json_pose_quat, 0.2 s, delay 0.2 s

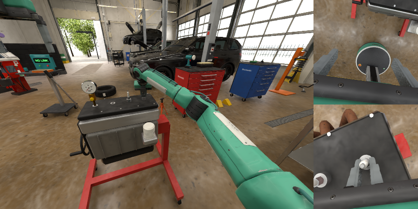R 845 -164 37, 42 -9 -90, -22 -98 0, 16. L 615 236 336, 0 0 -100, 0 -100 0, 110. Camera 144 -29 337, 84 -28 -47, -32 -95 0
{"right": {"position": [0.845, -0.164, 0.037], "rotation": [0.022, 0.969, -0.106, 0.221], "gripper": 0.016}, "left": {"position": [0.615, 0.236, 0.336], "rotation": [0.000, 1.000, 0.000, -0.001], "gripper": 0.110}}

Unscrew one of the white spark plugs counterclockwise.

{"right": {"position": [0.844, -0.169, 0.039], "rotation": [-0.050, 0.952, 0.207, 0.219], "gripper": 0.000}, "left": {"rotation": [-0.001, 1.000, 0.000, -0.001]}}
